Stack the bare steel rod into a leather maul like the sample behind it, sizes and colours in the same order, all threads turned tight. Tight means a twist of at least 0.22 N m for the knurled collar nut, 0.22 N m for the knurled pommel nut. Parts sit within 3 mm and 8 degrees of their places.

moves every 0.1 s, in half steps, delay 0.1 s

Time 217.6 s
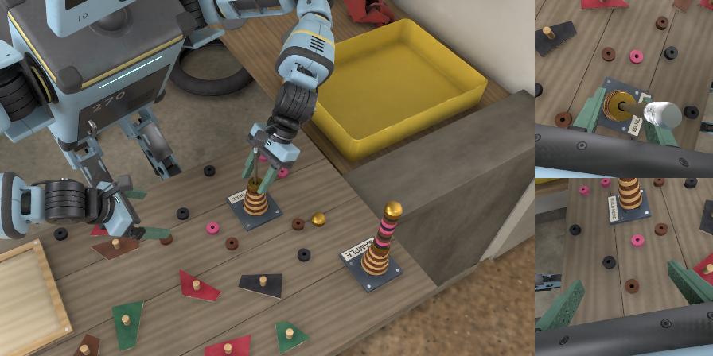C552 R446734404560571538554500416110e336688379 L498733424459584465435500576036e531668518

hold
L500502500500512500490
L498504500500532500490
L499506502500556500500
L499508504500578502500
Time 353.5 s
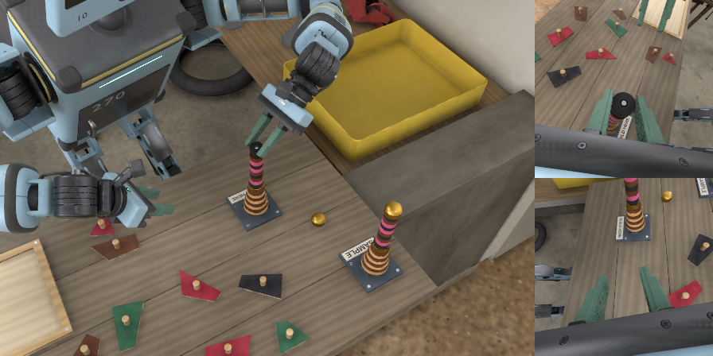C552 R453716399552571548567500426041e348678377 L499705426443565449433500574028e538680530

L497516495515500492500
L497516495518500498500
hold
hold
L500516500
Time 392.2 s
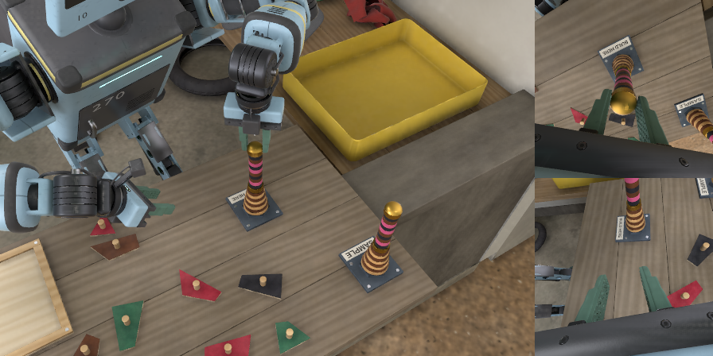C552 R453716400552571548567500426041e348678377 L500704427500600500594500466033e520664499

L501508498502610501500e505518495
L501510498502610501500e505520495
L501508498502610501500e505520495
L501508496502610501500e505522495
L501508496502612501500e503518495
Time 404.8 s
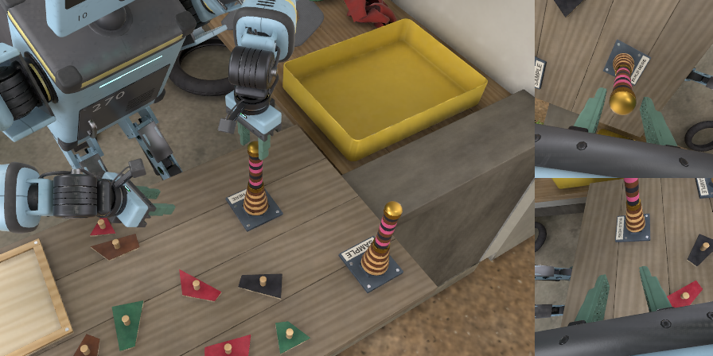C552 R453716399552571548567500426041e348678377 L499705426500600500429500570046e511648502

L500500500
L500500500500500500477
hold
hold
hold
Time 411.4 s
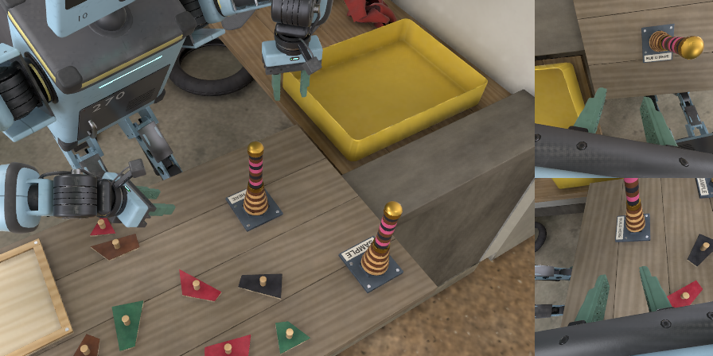C552 R453716400552571548567500426041e348678377 L518689450500600500402500481046e529662520

hold
hold
hold
hold
hold
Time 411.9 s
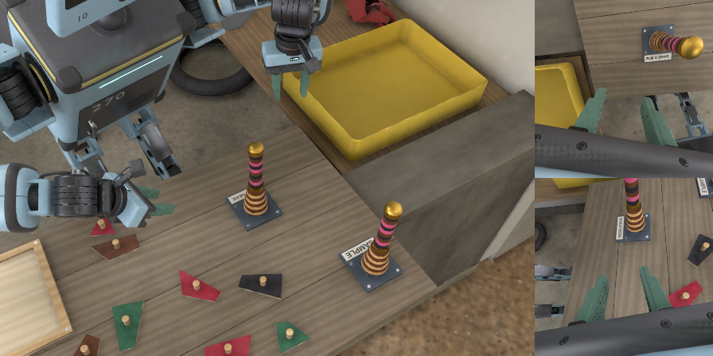C552 R453716399552571548567500426041e348678377 L518689450500600500402500481046e529662520

done
